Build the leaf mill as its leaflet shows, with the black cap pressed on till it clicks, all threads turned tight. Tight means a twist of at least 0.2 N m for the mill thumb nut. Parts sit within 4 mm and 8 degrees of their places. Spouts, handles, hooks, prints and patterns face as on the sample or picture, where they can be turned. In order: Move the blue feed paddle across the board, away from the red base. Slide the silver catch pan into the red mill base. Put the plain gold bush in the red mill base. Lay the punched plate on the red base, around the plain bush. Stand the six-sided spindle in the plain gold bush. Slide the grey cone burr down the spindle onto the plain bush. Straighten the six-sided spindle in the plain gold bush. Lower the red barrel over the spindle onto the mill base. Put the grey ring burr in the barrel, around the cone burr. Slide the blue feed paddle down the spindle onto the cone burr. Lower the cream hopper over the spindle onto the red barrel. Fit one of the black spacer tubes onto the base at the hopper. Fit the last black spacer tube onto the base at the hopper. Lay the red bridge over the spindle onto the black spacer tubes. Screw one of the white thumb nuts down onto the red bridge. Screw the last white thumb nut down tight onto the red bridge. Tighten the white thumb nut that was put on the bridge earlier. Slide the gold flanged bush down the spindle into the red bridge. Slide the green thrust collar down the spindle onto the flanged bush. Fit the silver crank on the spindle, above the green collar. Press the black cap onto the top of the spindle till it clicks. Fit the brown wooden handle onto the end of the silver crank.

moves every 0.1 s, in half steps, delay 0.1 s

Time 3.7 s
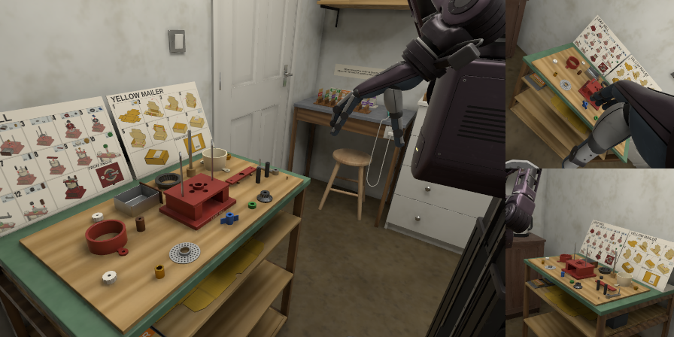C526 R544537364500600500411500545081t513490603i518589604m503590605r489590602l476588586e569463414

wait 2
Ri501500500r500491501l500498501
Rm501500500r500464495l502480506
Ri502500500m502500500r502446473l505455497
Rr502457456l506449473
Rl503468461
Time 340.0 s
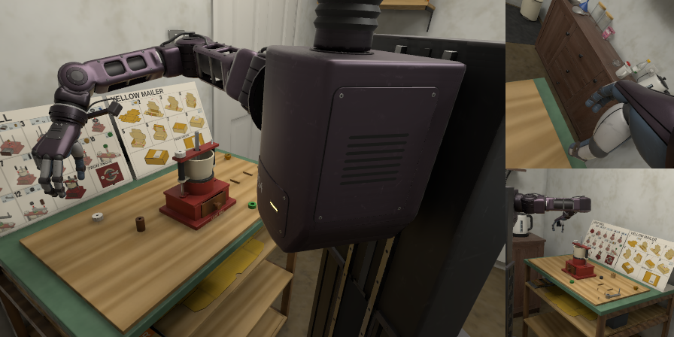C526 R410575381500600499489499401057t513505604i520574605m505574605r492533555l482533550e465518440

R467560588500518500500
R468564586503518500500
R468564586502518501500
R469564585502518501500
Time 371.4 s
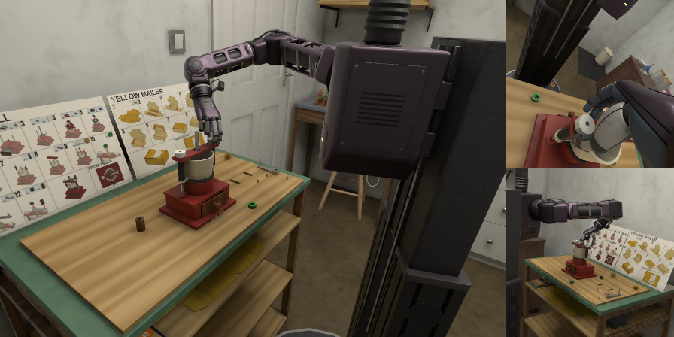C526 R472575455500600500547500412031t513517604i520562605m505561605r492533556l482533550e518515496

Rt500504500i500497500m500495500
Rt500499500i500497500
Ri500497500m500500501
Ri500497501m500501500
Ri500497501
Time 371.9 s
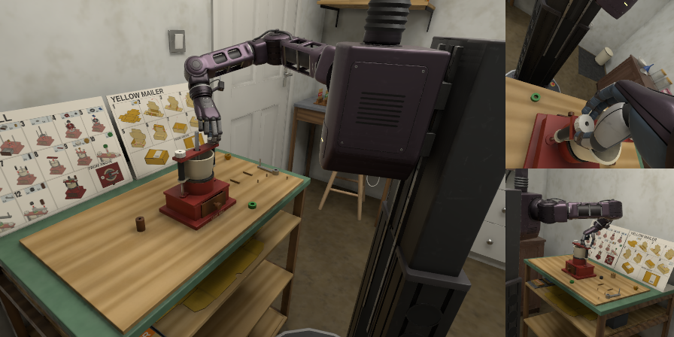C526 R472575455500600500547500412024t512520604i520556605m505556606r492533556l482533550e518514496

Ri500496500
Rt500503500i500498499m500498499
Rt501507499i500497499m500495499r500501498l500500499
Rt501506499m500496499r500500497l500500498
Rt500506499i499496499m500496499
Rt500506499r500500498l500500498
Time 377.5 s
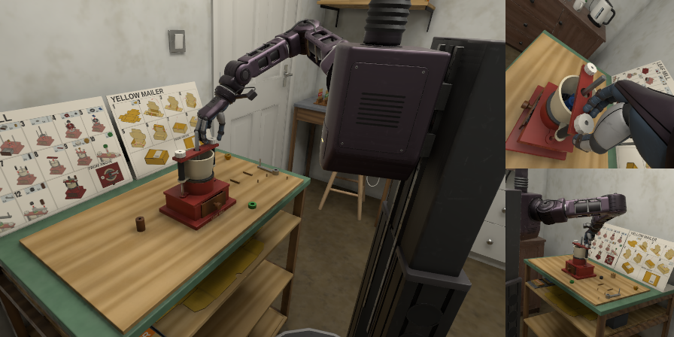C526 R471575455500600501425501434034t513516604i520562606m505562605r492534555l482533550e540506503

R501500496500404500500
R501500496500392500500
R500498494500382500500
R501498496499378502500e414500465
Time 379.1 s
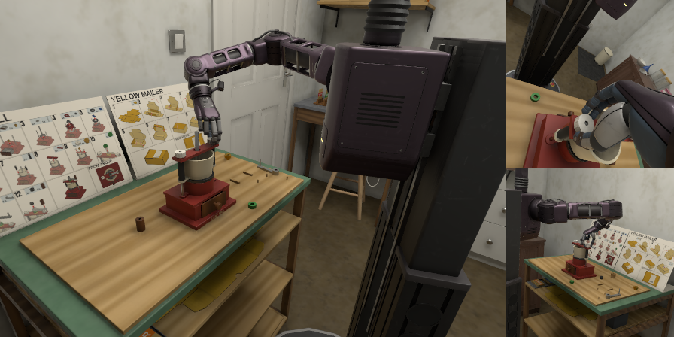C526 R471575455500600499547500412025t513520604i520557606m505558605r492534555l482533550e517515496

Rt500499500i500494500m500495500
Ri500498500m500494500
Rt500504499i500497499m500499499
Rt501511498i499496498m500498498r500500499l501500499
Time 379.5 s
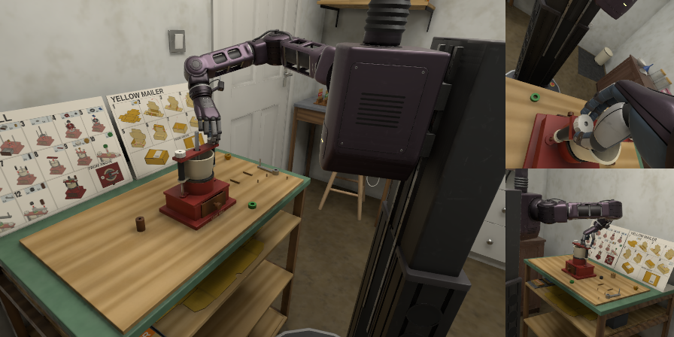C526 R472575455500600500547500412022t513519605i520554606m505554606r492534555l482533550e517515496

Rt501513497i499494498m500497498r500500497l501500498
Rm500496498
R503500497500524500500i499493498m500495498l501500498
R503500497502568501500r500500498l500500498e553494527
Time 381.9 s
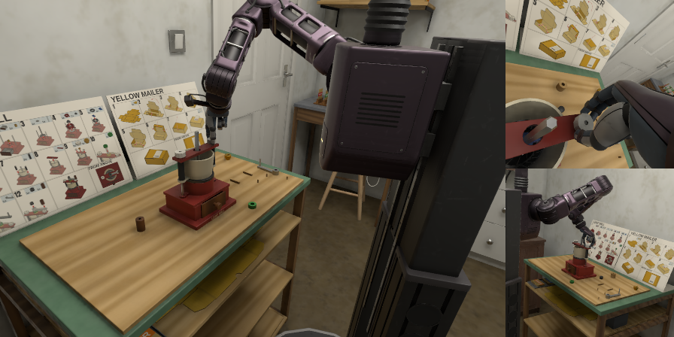C526 R472575455500600499488501599019t514522605i521554606m505554605r492536547l482535543e505488475

R500498497502534501500e486486467
hold
hold
hold
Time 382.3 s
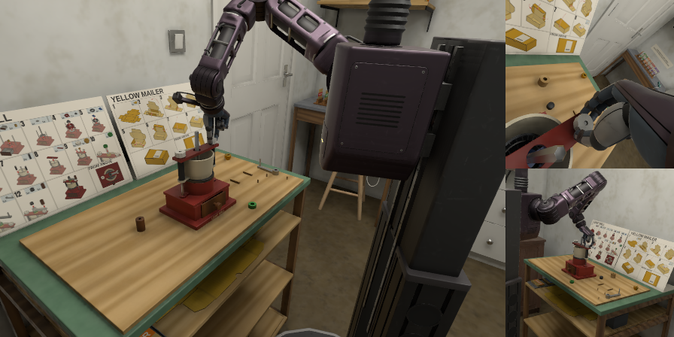C526 R471575455499600500513500599019t514522605i521554606m505554605r492536547l482535543e500484466

Rt501506499i499496499m500498499
Rt500499500i500499500m500499500
R501500498t500498500i500502500m500502500
Rt500496500i500504500m500504500
Rt500494500i500509500m500508500r500500501l500500501
Rr500497503l500499503
Rt500499500i499504500m500504500r500498505l500499502
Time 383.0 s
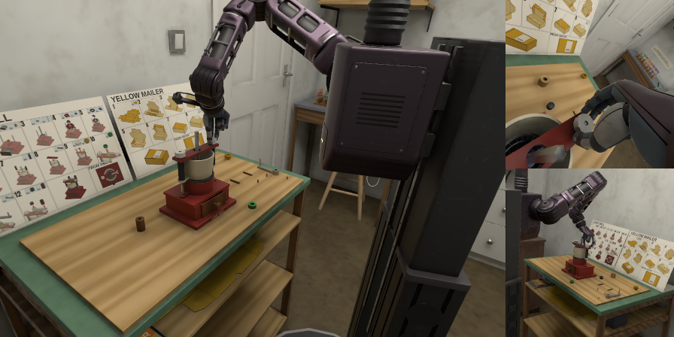C526 R471575455500600500512500599028t513517605i521559606m505558605r492536547l482535543e500484466

Ri499500499r500499503l501499504
R501498498500476500500r500500502l500500503
R501498498500430500500t499501500r500500502e523496528
R501498498500394500500e543504558
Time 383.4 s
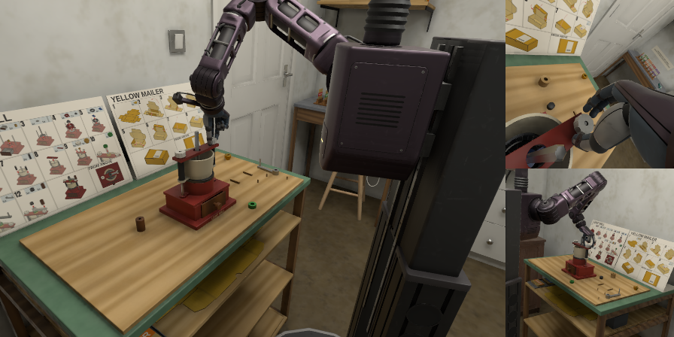C526 R471575456500600500508500600033t513516605i520562605m505562605r492534551l482534547e501483466

R503498497500380500500r500500502l500500501e560520586
R501500496500380500500r500500503l501499502e577542606
R500500494499380502500e598558616
R500500497500378503500e614568609
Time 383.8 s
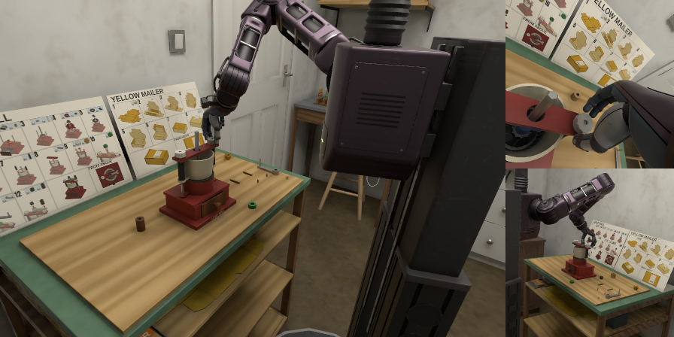C526 R472575455501600500436501577033t512517605i520562605m505562605r492533554l482534549e512487481

R501498498500378503500e622570592
R501498498502386501500
R500498497500400500500
R498500496500408500500
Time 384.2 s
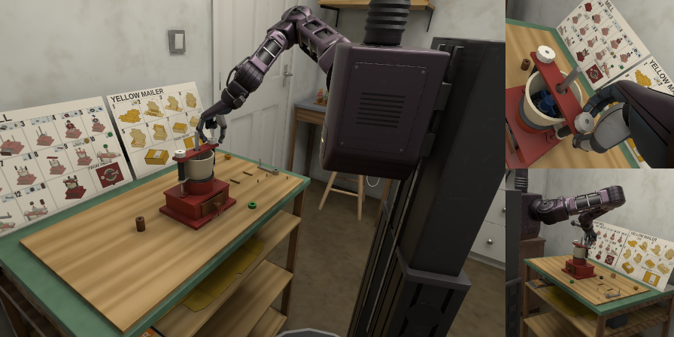C526 R472575455501600500400501506033t512517605i520562605m505562605r492533556l482533550e533499499

R497500497499418502500
R497498500499424502500e518522510
R498498499502428501500e509530511
R500498497502424501500e499544510
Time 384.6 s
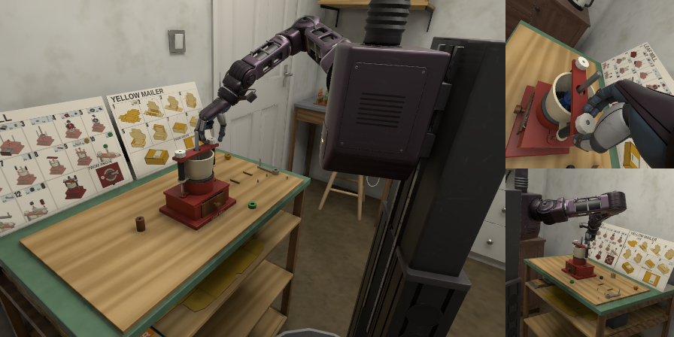C526 R472575455501600500413501450033t512517605i520562605m505562605r492533556l482533550e540504503

R500500497500416500500e482556506
R501500496498406499500
R503500497500394500500
R501498496499384502500
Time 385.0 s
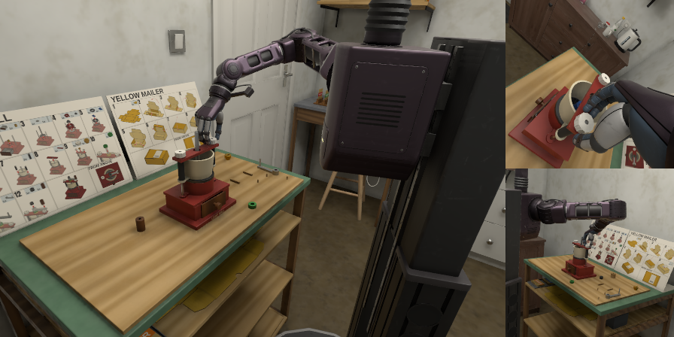C526 R472575455501600501453501412033t512517605i520562605m505562605r492533556l482533550e537513504

R501498496499380502500e411504466
R501500496500380500500
R501498496500414500500
R503500497500460500500
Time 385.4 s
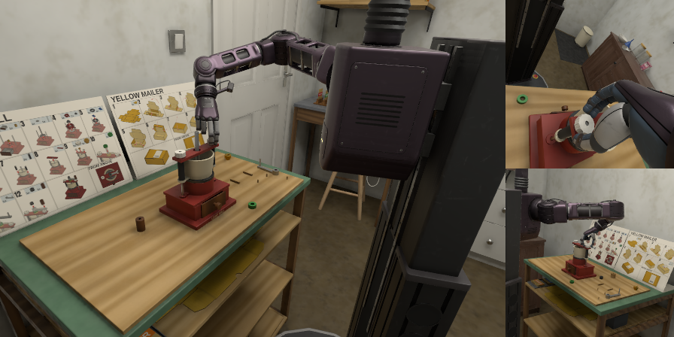C526 R472575455500600500531500405033t512517605i520562605m505562605r492533556l482533550e521515498

R503498500
Re498494499
hold
hold
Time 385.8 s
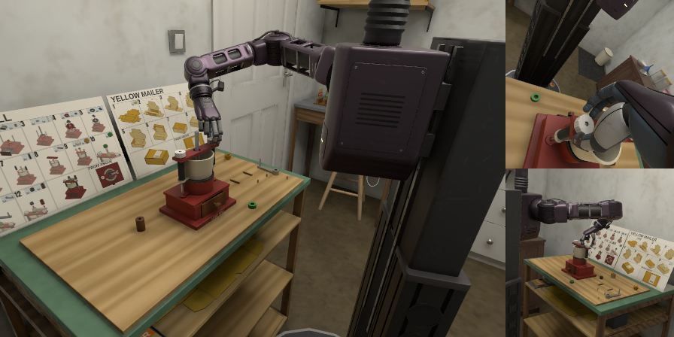C526 R472575455500600499547499412033t512517605i520562605m505562605r492533556l482533550e518515496

hold
Rt500506500i500496500m500495500
hold
Rt500506500i500496500m500495500
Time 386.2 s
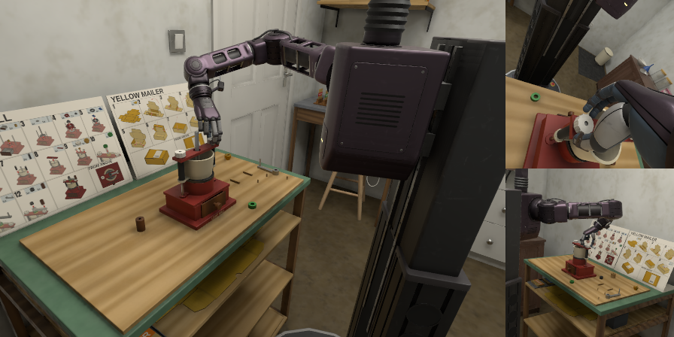C526 R472575455500600500547500412031t512518605i520561605m505561605r492533556l482533550e517514496

Rt500501500i500496500m500495500
Ri500496500m500495500
Ri500496500m500495500
Ri500496500m500500499
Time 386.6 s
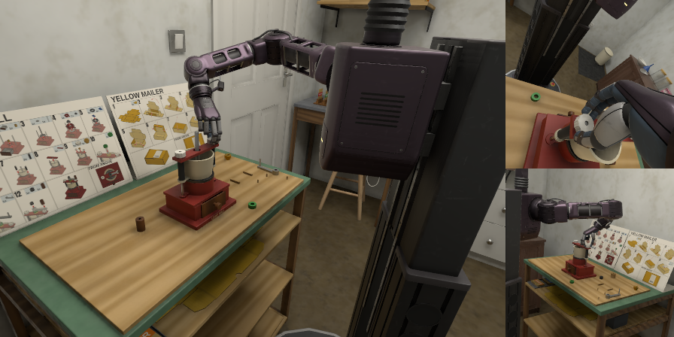C526 R472575455500600500547500412023t512520605i520556605m505555606r492533556l482533550e517514496

R501500498i500496500m500501499
Rt500505499i500500499m500497499
Rt501510498i500498499m500494499r500500499l500500499
Rt501511498i499497499r500500497l500500498
Ri499496499
R501500498500518500500m499494498l501500498
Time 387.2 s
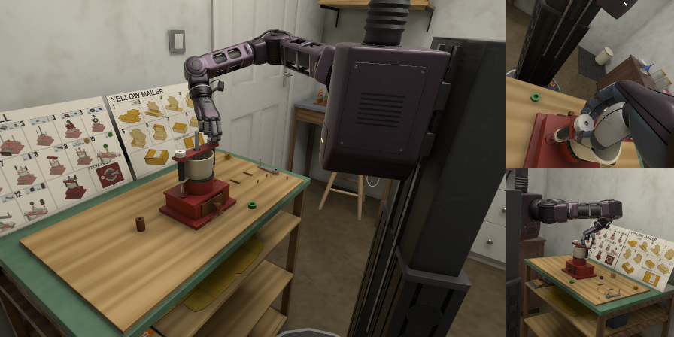C526 R472575455500600500547500412021t513521605i520554605m506554606r492533554l482533549e517514496

R501500498500560500500r500500498l501500498
R501500498502598501500t501510497r500500498e575494536
R501500498500618500500t501512497i499495499m500493498r500500498l500500498
R500500497500618500500t501512497m500492497r500500498l500500498
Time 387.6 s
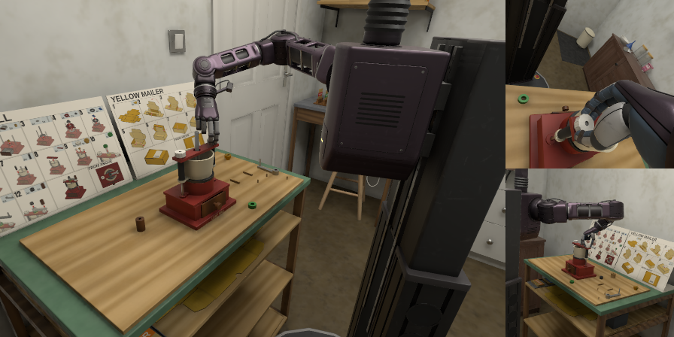C526 R472575455500600500513500401020t512522605i520554605m505554606r492533552l483533547e525514500

R500500500500610500500r500500498
R500500500500600500500r500500498l500500498
R501500498500594500500i499494498e548508512
R501500498500592500500
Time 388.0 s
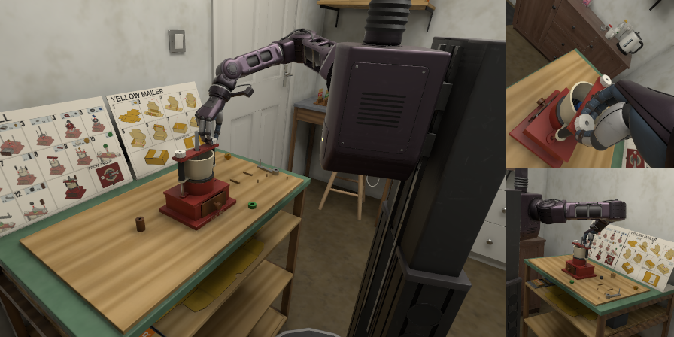C526 R472575455501600501441501419020t512522604i520554605m505555606r492533549l482533545e539513504

R500500500500592500500r499501499l500501499
R500500500502596501500
R500500500502600501500
R502500501502606501500
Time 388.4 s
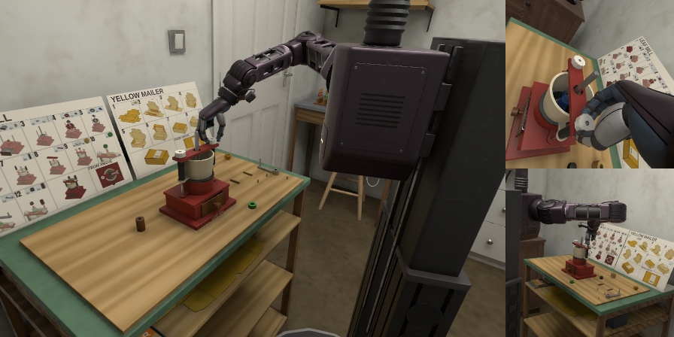C526 R471575455501600500405501470019t512522604i520554605m505555606r492534548l482534543e542515505

R502500501502616501500m500491496r500501499l500501499
R501502496500618500500e387448453
R501502496501618498500e367382415
R503498500504618498500e371358381
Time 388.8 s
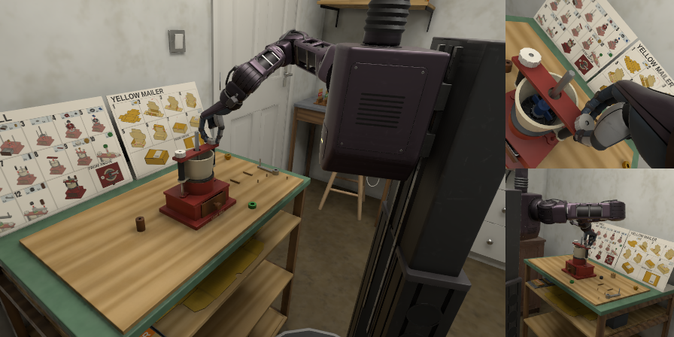C526 R471575455500600498410501544019t512523604i520554605m506555605r492535547l482535543e527512501

R504498501504622498500t503511497r500502500e391382369
R504498501504624498500e416420377
R507498501503622497500e435440383
R506498500503592500500e458458411
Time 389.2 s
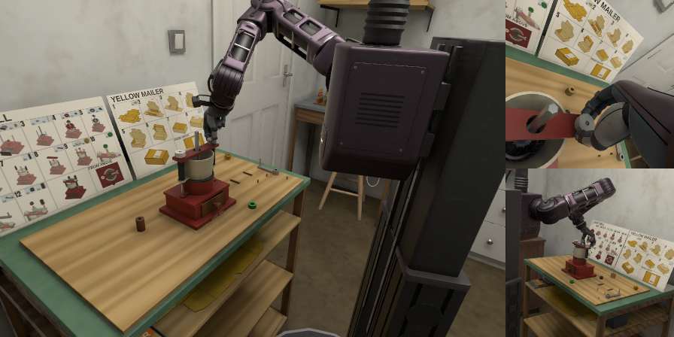C526 R471575455500600499471501596019t512522604i520554605m506555605r492536547l482535542e506489478

R504498498503548500500
hold
Rt500511497i500495499
R503498497t499513497
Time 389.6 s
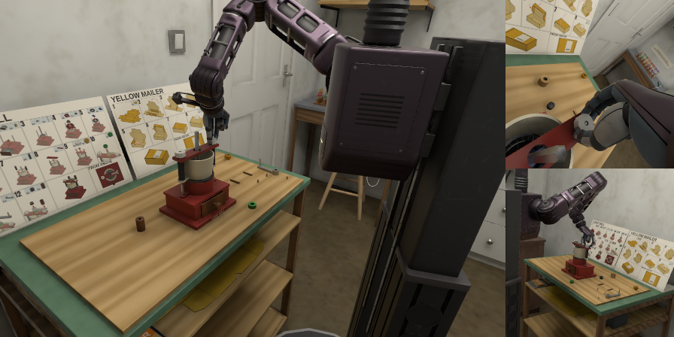C526 R471575455500600500513500599020t514521605i520554605m506554605r492537547l482535542e500484466

Rt499512497m499493498
Rt500505499i499498499m499497499
Rt500499500i499500500m500500499
Rt500497500i499503500m501502500
Rt500495500i500504500m501504500
R503500497t500495500i500507500m500507500r500500501l500500502
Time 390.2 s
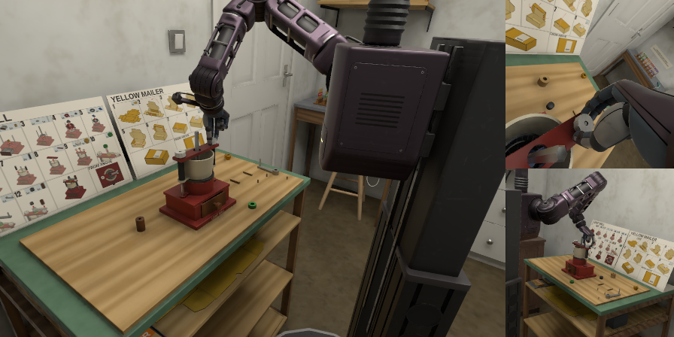C526 R471575455500600500513500599024t514519605i520556605m506556605r492537547l482535542e500484466

R501500498t499497500r500498505l500499502
Rt499500500m499504500r500499503l501498505
R501498498500498500500r500498505l500499503
R501498498500466500500r500500503l501498503
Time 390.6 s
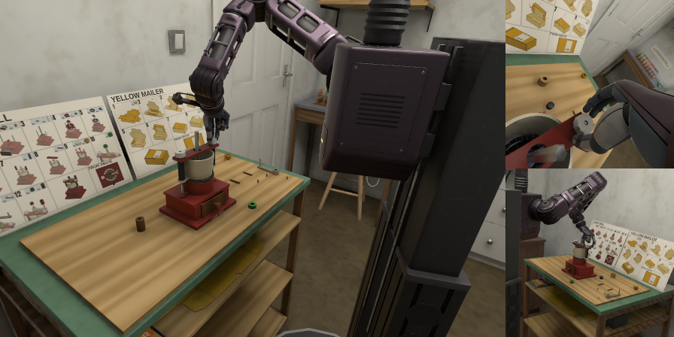C526 R472575456500600500512500599033t513516605i520562605m506562605r492535551l482533546e500484466

R501500498500422500500r500500502l500499502e527494533
R501500498500390500500r500500502l501499502e545506565
R501498498499382502500e563524589
R501498496499380502500l500500501e582542605
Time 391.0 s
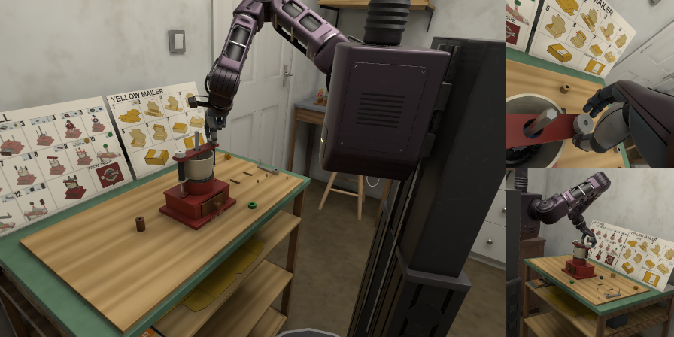C526 R472576456501600500459500591033t513516605i520562605m505562605r492535554l482532549e505484472

R501498496500378503500r500499501e604562616
R500498494500378503500e617570609
R500500497500380500500l500501501e622572592
R501500498500390500500
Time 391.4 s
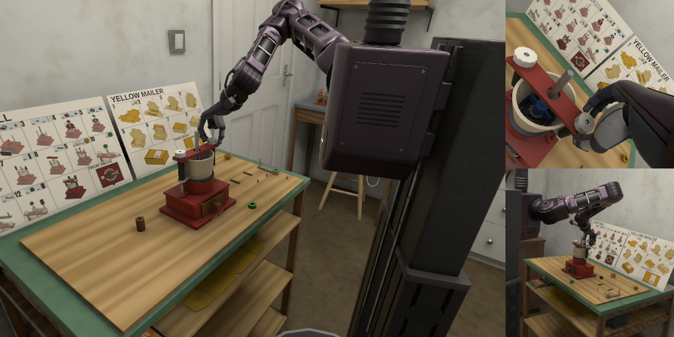C526 R472575455501600500405501531033t513516605i520562605m505562605r492534555l482532549e524494494

R498498499499400502500
R497498497499410502500
R497498497499418502500
R498498499500426503500e512524508
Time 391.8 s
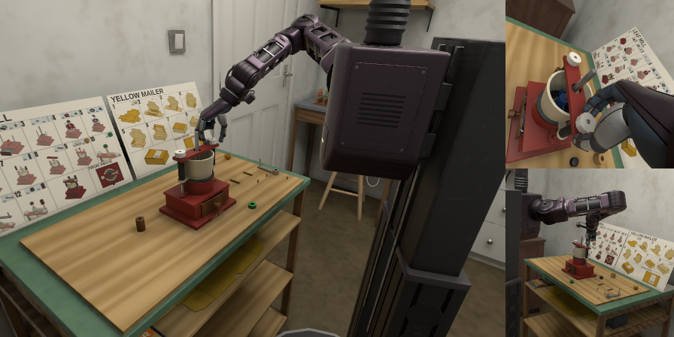C526 R472576455501600500406501465033t513516605i520562605m505562605r492534555l482533550e539503502

R498498499502428501500e505534510
R501500498502424501500e493548508
R501500498500412500500e480552504
R501500496500402500500
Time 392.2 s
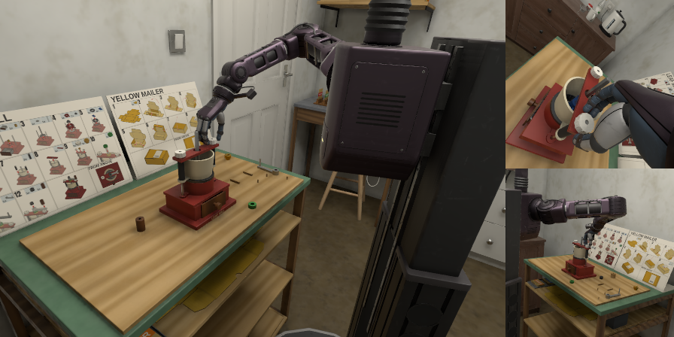C526 R472575455500600501435501424033t513516605i520562605m505562605r492534555l482533550e540509504

R501500496499392502500
R500498494499384502500
R501498496500380500500e409506464
R501498496500386500500e412496458
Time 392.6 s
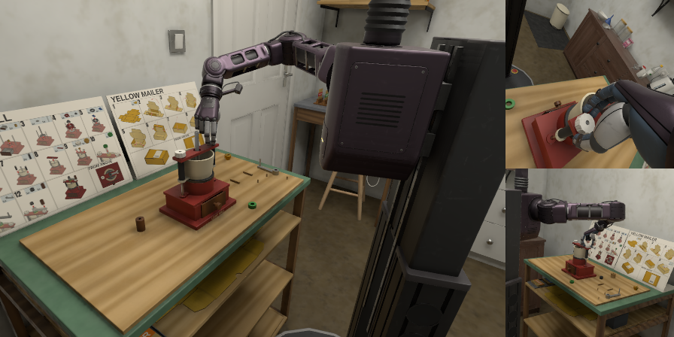C526 R472575455500600500505500400033t513516605i520562605m505562605r492534555l482533550e529515502

R503500497500424500500
R503500497500468500500
hold
R503498500
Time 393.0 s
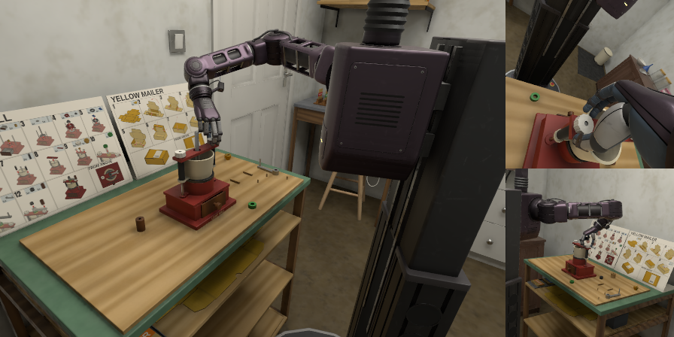C526 R472575455500600499547499412033t513516605i520562605m505562605r492534555l482533550e518515496

hold
Rt500506500i500496500m500495500
hold
Ri500496500m500495500
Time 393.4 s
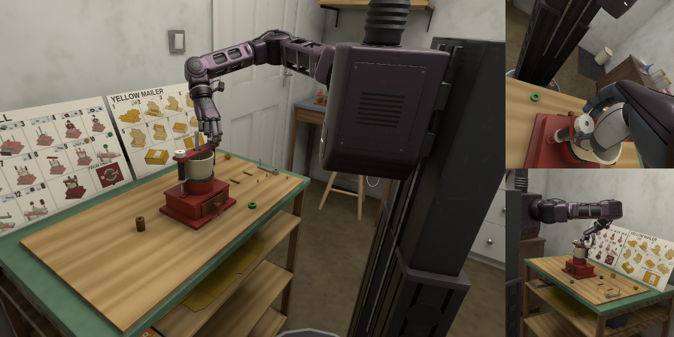C526 R472575455500600500547500411028t513519605i520560605m505560605r492534555l482533550e518514496

Rt500500499i500496500m500495500
Rt500499500i500496500m500495500
Ri500496500m500495500
Ri500495500m500501500
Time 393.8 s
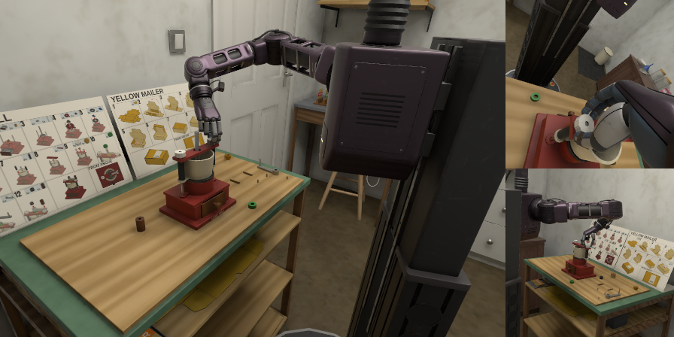C526 R472575455500600500546500411023t512520605i520555605m505555606r492534555l482533550e518514496

Ri500495500
Rt500503499i500500499m500498499
Rt501508499i499498499m500495499r500500499l500500499
Rr500500498l500500498
Rt500507499i499496499m500495499r500500497l501500498
R501500498500524500500t500508498i500495499m500495498l501500498
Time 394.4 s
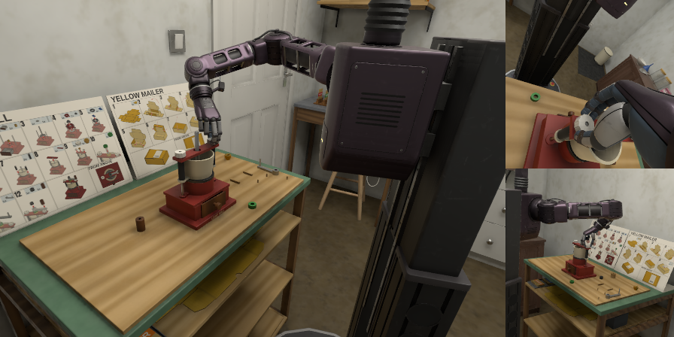C526 R472575455500600500546500411020t513521605i520554605m506555606r492534554l482533549e518514496

R500500497500568500500m500494498r500500498l501500498e553498527
R501500498500604500500r500500498l500500498
R500500500500618500500t501509498m499494498r500500498l500500498e586492535
R500500500500618500500t502510497i499495498m499493497r500500498l500500498
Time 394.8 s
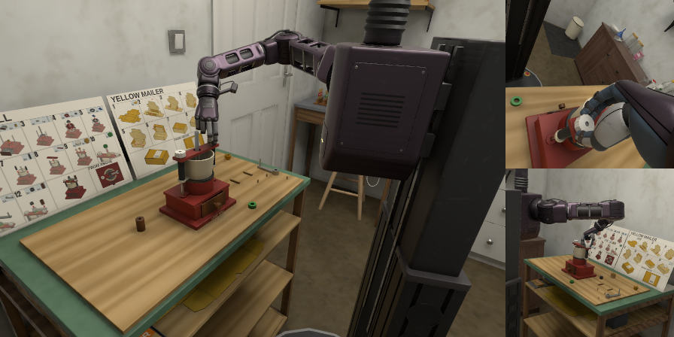C526 R472575455500600500499500400019t512522604i520553605m506555606r492533551l482533546e526514500

R500500500500608500500t502511497m499491497r500500498e575500523
R500500500500602500500i498494498r500501498l500501498
R501500498500596500500e543514511
R501500498500592500500t501510498
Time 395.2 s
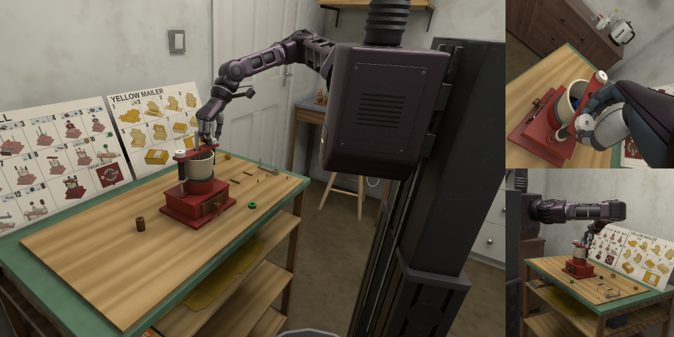C526 R471575455501600501433501426019t513523604i520554605m505555606r492534549l482534544e540513505

R503500500500592500500
R503500500500596500500r499501499l500501499
R502500501502602501500
R502500501502610501500
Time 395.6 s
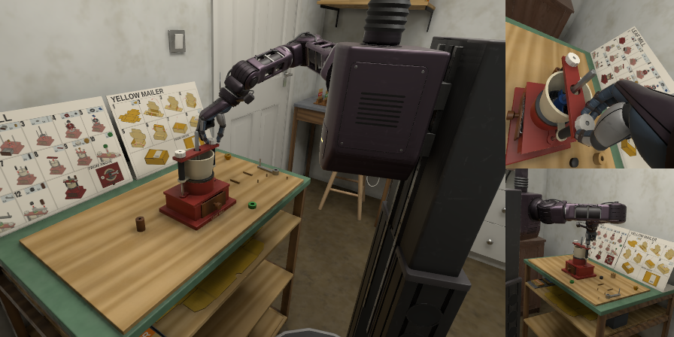C526 R471575455501600500402501481019t513523604i520554605m505555606r492535548l482535543e542515505

R503500500502618501500e409482471
R503500497500618500500m500491496r500501499e381430442
R503500497501618498500e365374405
R504498501504620498500e375362379
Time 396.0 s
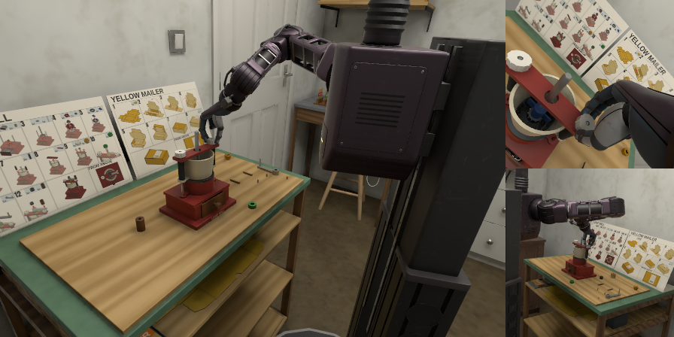C526 R471576455500600498417501555019t512523604i520554605m506555606r491536547l482535543e526510500

R506498502504624498500e395390370
R507498501504624498500e419424377
R507498501501620498500e439442387
R507498498503586500500e460462418
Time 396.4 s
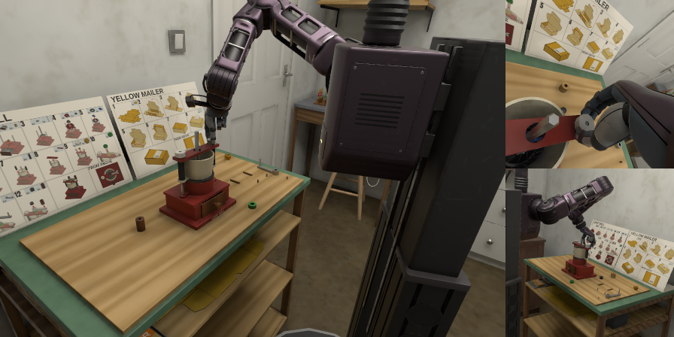C526 R471576455500600499484501599019t512522604i520553605m506555605r491536547l482535543e505489477

R505498497503542500500
hold
hold
Rt505511497i499496499
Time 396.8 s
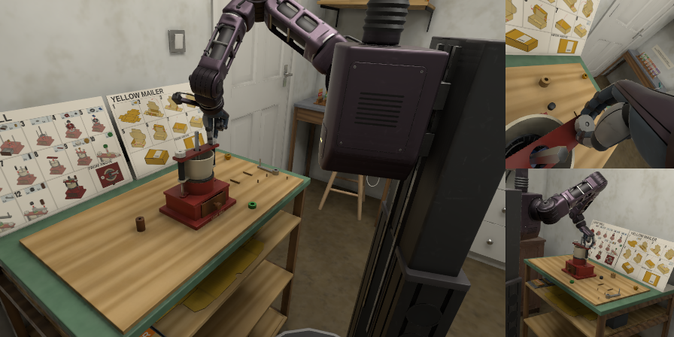C526 R471576456499600500512500599019t510522604i520552605m506555605r491536547l482535543e500484466

Rt503507498i500497499m499494498
Rt500501500i500499500m500499500
Rt500498500i500502500m500502500
Rt500496500i499504500m500504500
Rt500494500i500508500m500507500r500499501l500500501
R504500498t501496500i499508500r500498503
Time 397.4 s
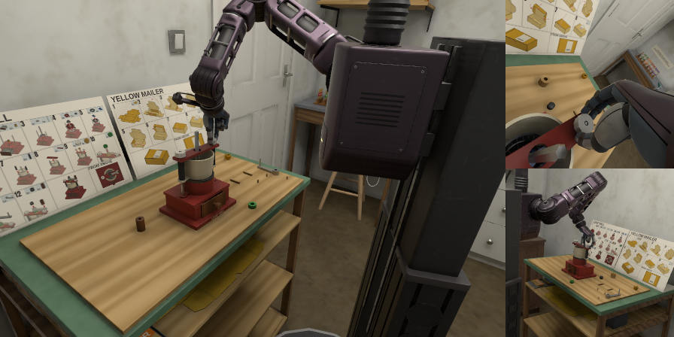C526 R472575455499600500512500599026t510519604i520556605m506558606r491536547l482535543e500484466

R501500498t502498500i500505500m499503500r500499505l500498504
Rt502500500l501497504
R500498497500484500500r500500502l501499504
R501498498500446500500r500500502l501500503
